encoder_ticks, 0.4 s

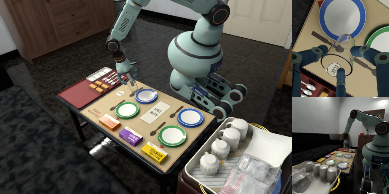R joints 121 61 93 19 49 -49, -274 -413 545, 15 18 -97, 5 -98 -17, 48, tips 0 -33 147, 25 14 146, -29 18 147. Torso joints 23. Base. Camera 533 -1086 1240, -57 55 -62, 74 67 -8
3419,2741,3107,2259,2601,1491,48,0,-33,147,25,14,146,-29,18,147,23,0,0,2048

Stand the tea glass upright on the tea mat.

3378,2770,3059,1947,2483,1916,33,0,-18,142,10,6,139,-11,6,140,23,0,0,2048
